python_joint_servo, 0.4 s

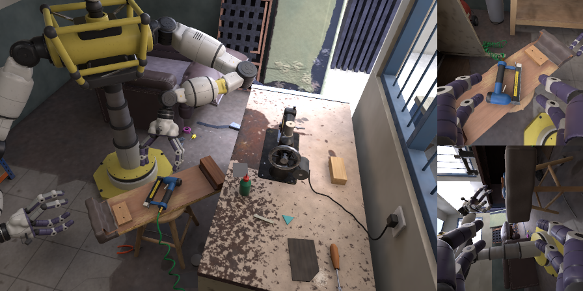R joints 18 39 -17 61 -60 104 -107, 561 -409 538, -19 97 -14, 2 -14 -99, 135, tips 29 -80 235, 29 81 234, -29 80 234, -29 -81 235. L joints 66 44 -90 134 35 -70 150, 576 92 656, 48 -35 -80, -58 -81 0, 144, tips 30 85 235, 29 -85 235, -29 -85 235, -29 85 235. Torso joints 483. Camera 1637 -139 1797, -64 34 -69, 44 90 3
right.servo_j([0.322, 0.673, -0.292, 1.072, -1.040, 1.821, -1.864])
right.gripper.move(0.135)
right.move_thumb(0.029, -0.080, 0.235)
right.move_index(0.029, 0.081, 0.234)
right.move_middle(-0.029, 0.080, 0.234)
right.move_ring(-0.029, -0.081, 0.235)
left.servo_j([1.155, 0.761, -1.567, 2.340, 0.606, -1.223, 2.622])
left.gripper.move(0.144)
left.move_thumb(0.030, 0.085, 0.235)
left.move_index(0.029, -0.085, 0.235)
left.move_middle(-0.029, -0.085, 0.235)
left.move_ring(-0.029, 0.085, 0.235)
torso.move(0.483)

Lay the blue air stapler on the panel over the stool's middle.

right.gripper.move(0.136)
right.move_thumb(0.029, -0.081, 0.235)
right.move_index(0.029, 0.081, 0.235)
right.move_middle(-0.029, 0.081, 0.235)
right.move_ring(-0.029, -0.080, 0.235)
left.servo_j([1.177, 0.777, -1.549, 2.390, 0.646, -1.263, 2.629])
